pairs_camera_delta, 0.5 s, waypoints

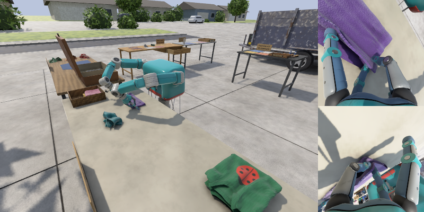R -366 -103 1450, 51 52 68, 65 -76 10, 3, tips 0 -10 123, 85 0 117, 0 7 126, -87 0 116. L -213 -8 1278, 51 52 69, 64 -76 10, 3, tips 0 10 123, 89 0 114, 0 -7 125, -86 0 117. Base. Camera 640, -1 -87 -49

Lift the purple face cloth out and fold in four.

R: position x=-1 y=-1 z=+1 rotation rx=-0.1 ry=+0.1 rz=-0.1 grip=+18 thumb thumb_x=+0 thumb_y=-8 thumb_z=+0 index index_x=+10 index_y=+0 index_z=-8 middle middle_x=+0 middle_y=+11 middle_z=-4 ring ring_x=-9 ring_y=+0 ring_z=-8 | L: position x=+1 y=+0 z=-1 rotation rx=+0.0 ry=+0.3 rz=+0.0 grip=+18 thumb thumb_x=+0 thumb_y=+8 thumb_z=+1 index index_x=+7 index_y=+0 index_z=-6 middle middle_x=+0 middle_y=-11 middle_z=-3 ring ring_x=-10 ring_y=+0 ring_z=-8 | base forward=+0 left=+0 turn_left=+0.0
